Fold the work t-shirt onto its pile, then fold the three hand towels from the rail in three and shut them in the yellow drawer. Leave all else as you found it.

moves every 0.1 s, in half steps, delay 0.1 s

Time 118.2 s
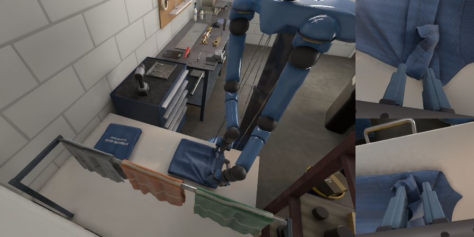C548 R567765411480598508592522466026e586680482 L547763358452586518580551469028e621687408

R525476492494500484500 L525476492494500484500
R519464494495500486510 L519464494493500480510
R510454496497500487500 L510454496492500478500
R502452499496500490500 L502450499493500480500
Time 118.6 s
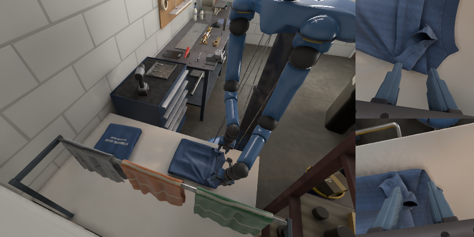C548 R573758409493600503594508466044e586683486 L553756356465593513587537468044e622688410

R499468498 L498468501495500488500
R500490500 L500490500499502496500
hold
L499500498500500500500
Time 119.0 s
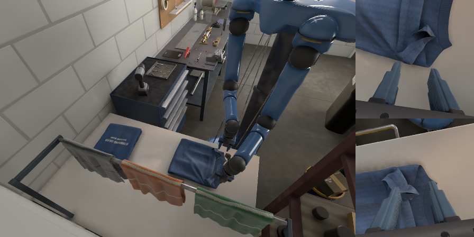C548 R573752409496600502594504465044e586683487 L553751356472596511589530466044e621688410

L500500500
hold
hold
R500498503 L498498501
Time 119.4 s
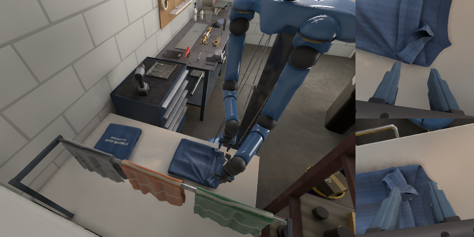C548 R573753409496600502594504465044e586683487 L553751356472596511589530466044e621688410

R497498503 L498498501
R498500501
hold
hold
L500500503
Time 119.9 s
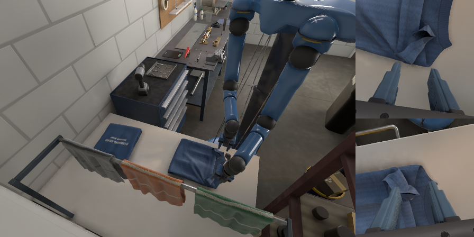C548 R573753409496600502594505465044e585683487 L553750356472596511589530466044e621688410

R500500503499502498500 L500500503499504498500
L500500503496510498500
R500498506 L501498504494516500500
R502498509499500498500 L501498507492524499500
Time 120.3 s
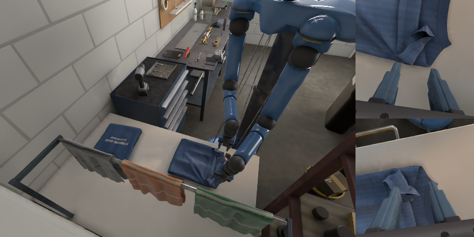C548 R573753410497600501593504465044e585684487 L553751357474596510588528461044e621688410

R504500510499500496503 L499500508490530498500
R502500511499500496503 L501500510490532498500
R502500511 L501498510490534498503
R502500511499500498500 L501498510490536498500
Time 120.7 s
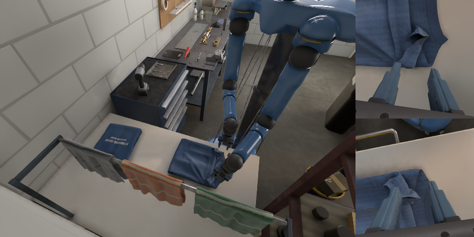C548 R573753412499600501594501465047e585685491 L553750359477597509575523437044e621689412

R502498511 L501498510490536498500
R502500511500500497500 L502500511490536498500
R502500511500500497500 L502500511490536498500
R502500511499500498500 L502500511492536497500
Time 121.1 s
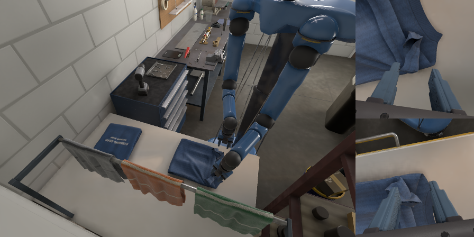C548 R574753415501600500594500465047e586686493 L553750361481598507557517420047e621689413

R502500511499500498500 L502500511492536497500
R502500511499500496500 L501498510492536497500
R502500511499500496503 L502498511492536497503
R502500511 L502500511492536497500
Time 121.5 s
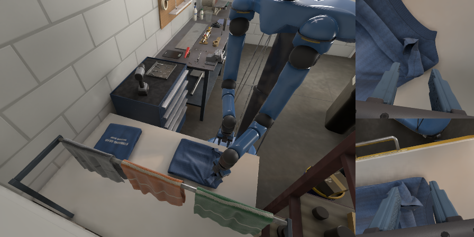C548 R574753417503600499593497465047e586688496 L553750363485599506533511406047e620689414

R502500511499500498500 L502500511493536495500
R503500513 L501498513495536497500
R503500513500500497500 L501498513495536497500
R502500511 L502500511493536495500
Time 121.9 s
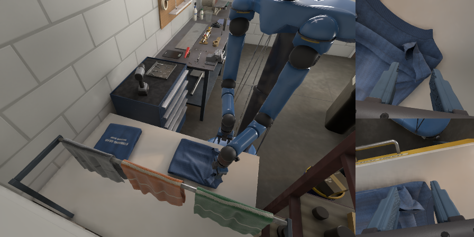C548 R575753420504600498593496465050e586689499 L554750366489599504506505400050e620689416

R502500511499500498500 L502500511495536497500
R502500511497500497500 L502500511495536497500
R502500511499500496503 L502500511496536495503
R502500511 L502500514496536495500
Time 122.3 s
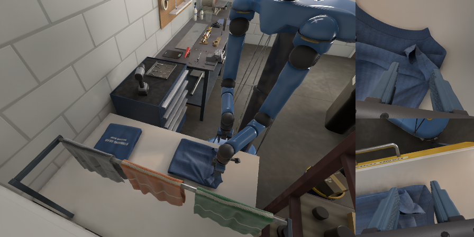C548 R575753422506600497593493465050e586690502 L554750368493600502478501402050e620690417

R502500511499500498500 L502500514496536495500
R502502511499500498500 L502500511496536495500
R502502511500500497500 L502500511496536495500
R502500511 L502500514498536494500
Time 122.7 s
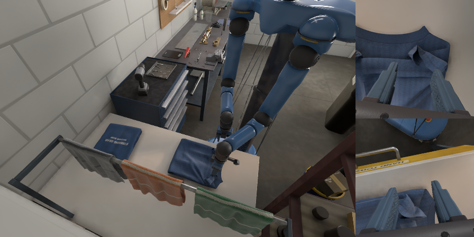C548 R575753425508600497593491465053e586691505 L554750371497600501449499414053e620690419

R502500511499502498500 L502502514498538494500
R502502511497502497500 L502502514499538496500
R502502511499500496503 L505502514499536496500
R502500511500500497500 L503502513499536496500
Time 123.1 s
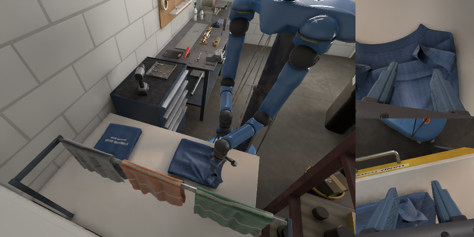C548 R576753427510599496593489464053e586692507 L555751374501600500429501430053e620690420

R502502511 L502504514499536496503
R502502511499502498500 L502504514498536494500
R502502511 L502504514499536493500
R502502511499502498500 L502504514500536494500
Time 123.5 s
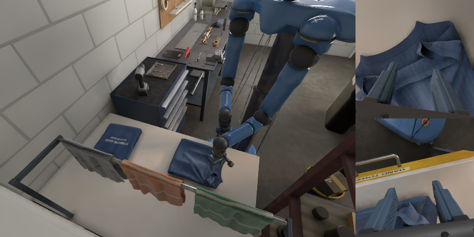C548 R576754430511599495592488463056e587692510 L555752377505600498412503452053e620691421

R503502513500502497500 L502504514500536494500
R502502511 L505504514500536494500
R504502510499500498503 L503506516502536496500
R504502510497502497500 L502506514502536496500
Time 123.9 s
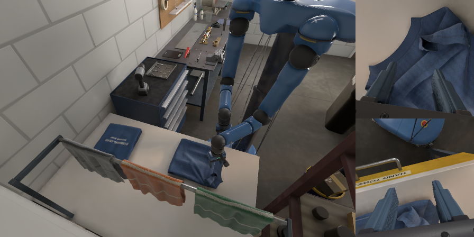C548 R577754432513599495592486462056e587693512 L556753380508600496403507479056e620691422

R502502511 L505506514502536493503
R502502511500502497500 L503506516502536493500
R502502511 L503506516502538493500
R501504510499502498500 L503506516502536493500
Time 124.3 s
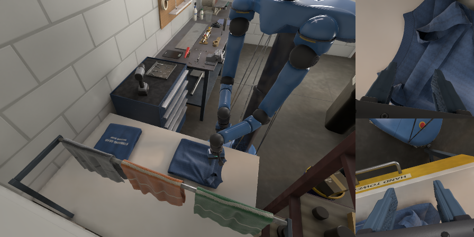C548 R577755435515599494591484461059e588693516 L557754384512599495401513511060e620691424

R501504510499502498500 L503506516503534495500
R502502511 L503504513503532495500
R502502509499502498500 L504504510502526496500
R502502506 L501504510502520496500
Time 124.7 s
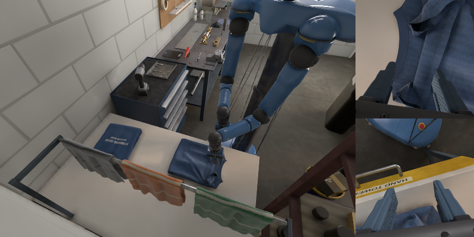C548 R578756437516598493590483460059e588694518 L557756387515599493407516534059e620691425

L501502507500514497500
hold
hold
hold
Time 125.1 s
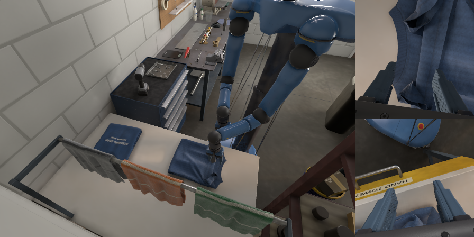C548 R578756437516598493590482460059e588694519 L558756388516598492410518540059e621691426

hold
hold
L499498498
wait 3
B502499500
B505497500
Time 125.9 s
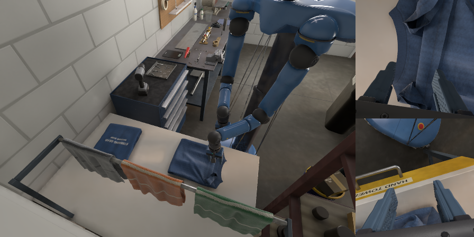C548 R578756437516598493590483460059e588694519 L557756388516598492410517539059e620691425

R498500501 L500500500 B509495501
B513493502
B517490502
B522487502
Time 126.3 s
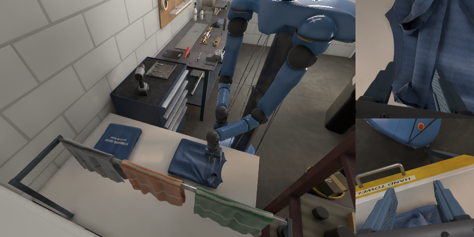C548 R574756437516599493590483460059e584694519 L554756387516598492410517539059e617691425

B525486502
B529484503
B531483503
B534481504
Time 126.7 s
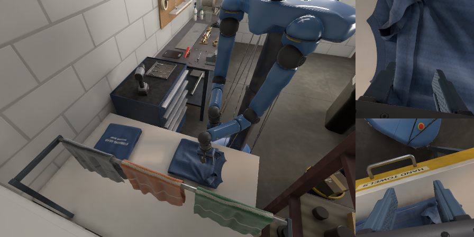C548 R562756437516598493590483461059e572694519 L542756387516598493409517539059e605691426

B535480504
B537479504
B537479504
B538479504
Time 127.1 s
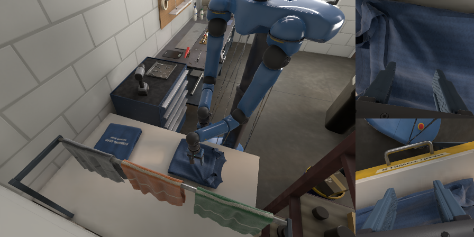C548 R544756436516598493591483462059e553694518 L525756386516598493409517537059e587691425

B538479504
B537480504
B535480504
B533481503
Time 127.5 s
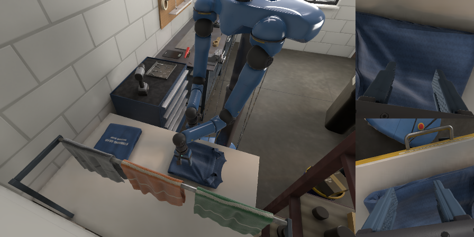C548 R526756435516598493591482463059e534694517 L507756385516598493408518536059e569691425

B531482503
B529484503
B525486503
B521488502
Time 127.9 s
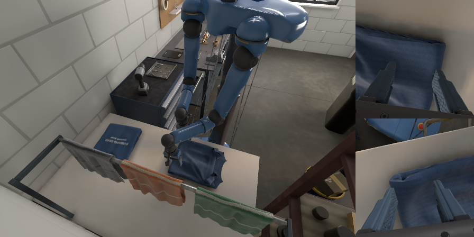C548 R509756434516598493592482464059e514694516 L491756384516598493408518535059e551691424

B517491502
R503498500500500500500 B514493502
B509495501
B504497500
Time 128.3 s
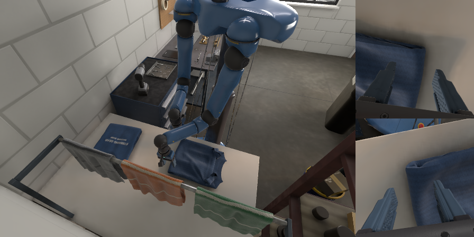C548 R501756434517598494592482465059e508694515 L484756383516598493408518535059e545691424

hold
hold
hold
hold
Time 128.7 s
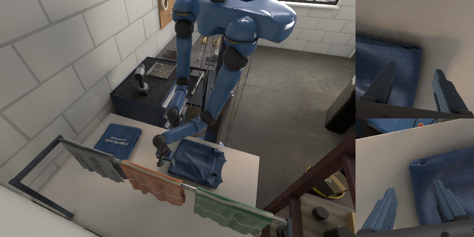C548 R500756434517598494592482465059e507694516 L483756383516598493408517535059e544691424

hold
hold
E490497
E465489
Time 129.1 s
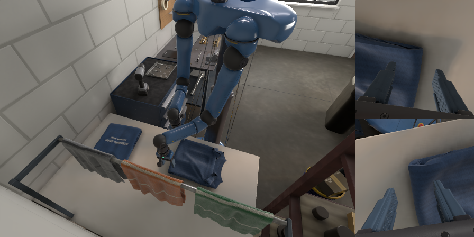C548 R500756434517598494592482465059e507694516 L483756383516598493408518535059e544691424

E435478
E414471
E413471
E435479
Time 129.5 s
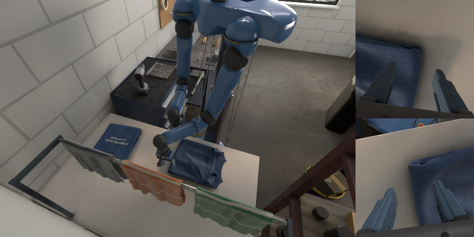C548 R500756434516598494592482465059e507694516 L483756383516598493408517535059e544691424

hold
hold
hold
hold
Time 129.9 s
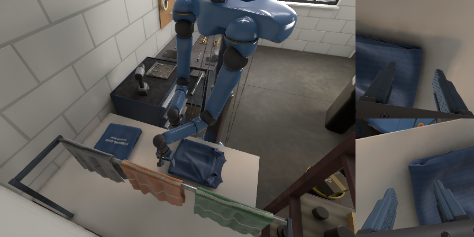C548 R500756434517598494592482465059e507694516 L483756383516598493408518535059e544691424

hold
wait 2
R500504500 L500504500
R503514499501498503500 L500510500502500501500
R504522500 L500514500
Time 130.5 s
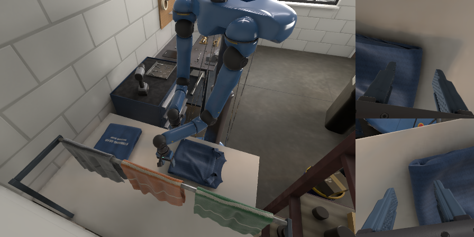C548 R500757434516598494592483465059e507694516 L483757383516598493408517535059e544691424

R504524500501500503500 L500516500501500503500
R503520499501500503500 L499518502502500505500
R502520501501500503500 L501518503
R503528499500500504500 L501522503501500503500
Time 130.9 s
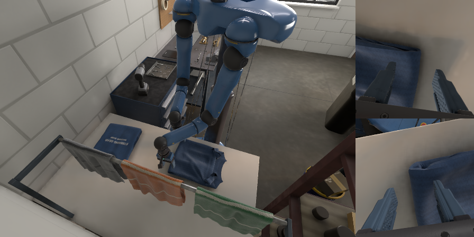C548 R501762433514599495593485465059e507694515 L483760383514599495407515535059e544691424

R504534500502500505500 L500528500500500504500
R503524499 L500532500502500505500
R501510498501500503500 L502532501
R500508500501500503500 L502526501501500503500
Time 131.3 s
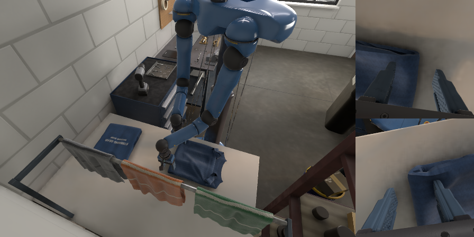C548 R502767433511599496593488465059e507694513 L483767383511599496407512535059e545691424

R502512501501500503500 L500516500
R502512501 L500504500
R502508501 L500496500
R502504501 L500500500
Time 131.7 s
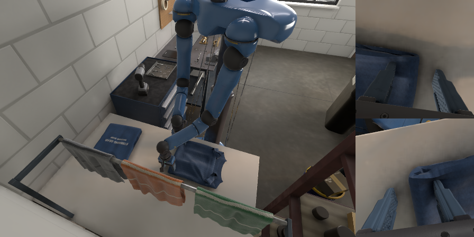C548 R502770433510599496593490465059e507693513 L483770383510599496407511535059e544691423

R502502501 L500504500
R500502500
R500502500 L502502501
R500502500 L502504501
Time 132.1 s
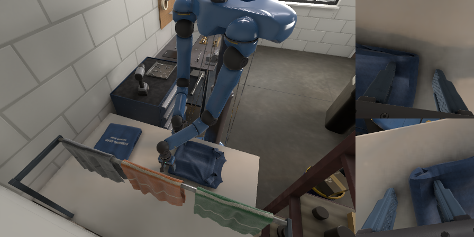C548 R502770433510599496593489465059e507693512 L483770383510599496407511535059e544691423

R500504500 L502506501
hold
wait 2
L500502500
R500504500 L500504500
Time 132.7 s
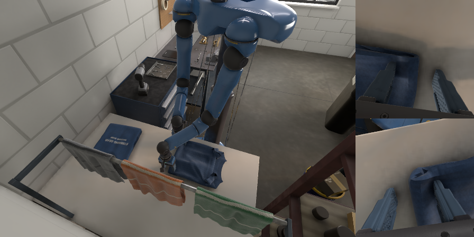C548 R502771433510599496593489465059e507693512 L483771383510599496407511535059e544691423

R500506500 L500504500
L500504500
R500504500 L500504500
hold
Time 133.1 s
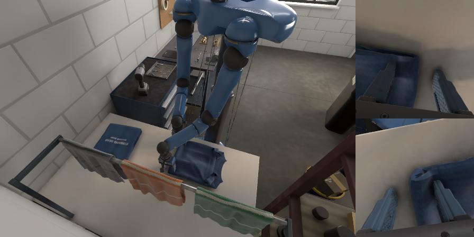C548 R502772433510599496593489465059e507693512 L483772383510599496407511535059e544691423

R502502501500500500496 L501502498502500501495
R503502499 L503504499
R504504500502500501490 L505504498500500500490
R505502498 L507502499
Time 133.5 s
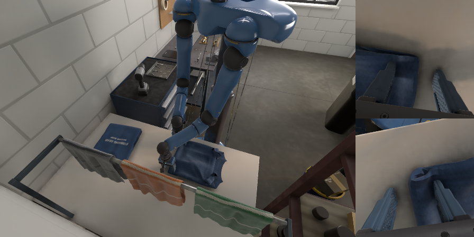C548 R502772433510599496593489465059e507693512 L483772383510599496407511535059e544691423

R505502498500500500487 L507502499500500500485
R503502499 L505502498
R503504499499500502494 L504504497501500503495
R505504498 L504504497
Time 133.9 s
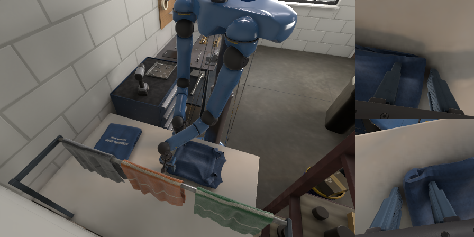C548 R503772433510599496593489465043e507693512 L485772382510599496407511535043e545691423

R504502500502500501495 L504504500500500500494
R503504499 L505506498
R504504497500500500494 L505506498502500501494
R505504498 L507506499
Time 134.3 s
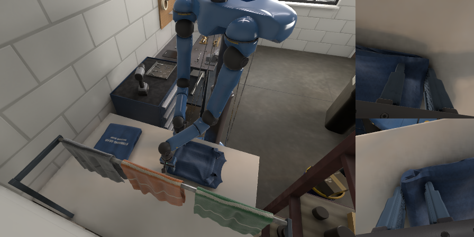C548 R504772432510599496593489465033e507693511 L485772382510599496407511535033e545692424

R504506500502500501493 L507506499500500500493
R504504500 L507506499
R504504500502500501494 L507508499500500500493
R505506498 L507506499
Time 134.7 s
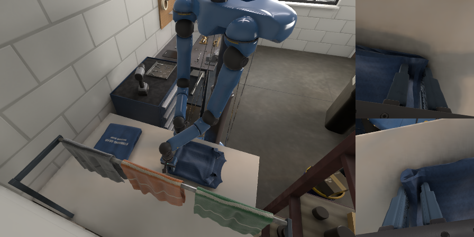C548 R506772432510599496593489465017e508693511 L486772382510599496407511535018e547692424

R505506498500500500493 L508506497503500499492
R505504498 L508506497
R504504500500500500494 L508506497500500500493
R505504498 L508508497
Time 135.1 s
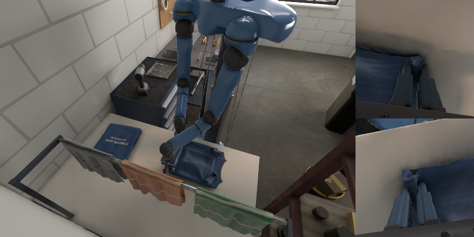C548 R507771432510599496593489465009e508693511 L487771381510599496407510535010e547692424

R504504497502500501495 L510508498501500498495
R504504497 L508506497501500498495
R503504499 L508508497
R503504499
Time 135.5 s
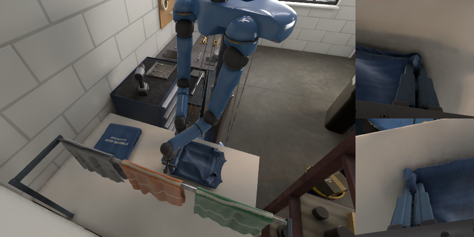C548 R507771431510599496593490465007e508693510 L488771381510599496407510535008e548692424

L504506500
hold
L504506500
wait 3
R495492502499500502500 L497498501501500503500
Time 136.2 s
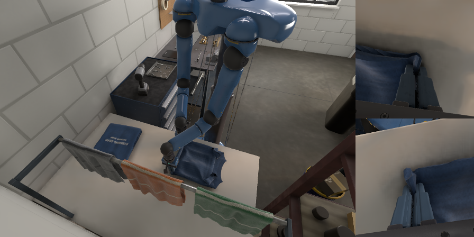C548 R508771431510599496593490465007e508693510 L488771381510599496407510535008e548692424

R488480503497500505500 L493486501503500504500
R482468505498500508500 L486472502502500505500
R478458505500500509500 L478460505500500509500
R474452507499500511500 L474452507501500512500
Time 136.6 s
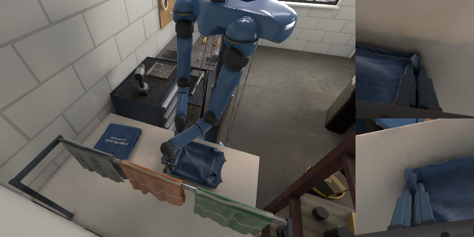C548 R505767432506600495593493465007e508694513 L487767381507600497407508535007e549692425

R470448507498500513500 L471446506503500512500
R471446506497500514500 L469444505503500512500
R471446506499500515500 L469446505503500512500
R469446505501500516500 L470446503503500512500
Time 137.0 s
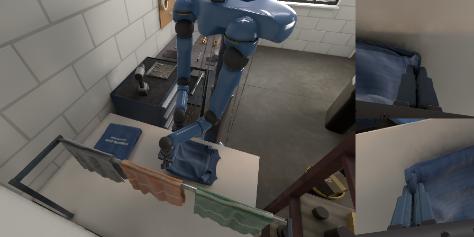C548 R499756433497600494594501465007e508694516 L480756383498600498406499535007e549693425

R467444504501498516500 L470444503502498514500
R467444504499498515500 L470446503504498515500
R469446505499498515500 L472446502504498515500
R469446505500496518500 L470444501503496517500
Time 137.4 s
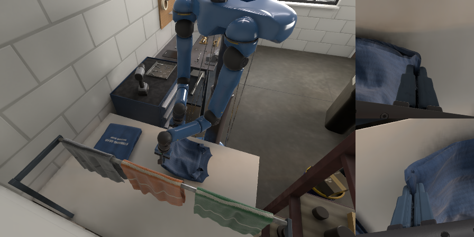C548 R491742434484599493593512466007e508694517 L473742383486599501407487534007e548692425

R467446504502496519500 L472446502503496517500
R465446503502494519500 L473448500504496515500
R465446503500494518500 L474448498504494515500
R465448503500494518500 L474446498503494517500
